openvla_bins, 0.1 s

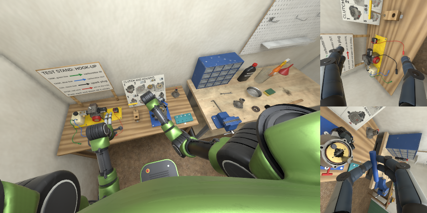R 14 -42 887, 53 -21 82, 38 -81 -45, 7, tips 0 -11 144, 12 13 147, -12 13 146. L -328 120 734, -21 -28 94, 18 93 32, 126, tips 0 75 145, 12 -74 147, -12 -74 147. Base. Head -12 58. Camera 1834, 0 -53 -85

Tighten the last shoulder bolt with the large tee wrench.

130 127 128 128 151 164 0 128 128 128 128 128 128 128 128 128 128 128 128 128 128 128 255 128 128 128 128 128 128 128 128 128 128 128 128 128 128
